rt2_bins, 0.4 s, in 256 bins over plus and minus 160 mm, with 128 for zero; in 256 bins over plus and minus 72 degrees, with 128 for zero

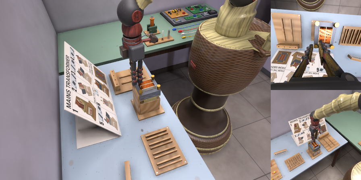R 581 184 183, 0 0 -100, -21 98 0, 21. Base. Camera 669 705 680, -11 -67 -73, -97 22 -6

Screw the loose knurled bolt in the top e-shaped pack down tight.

0 128 128 128 128 129 217 215 128 128 128
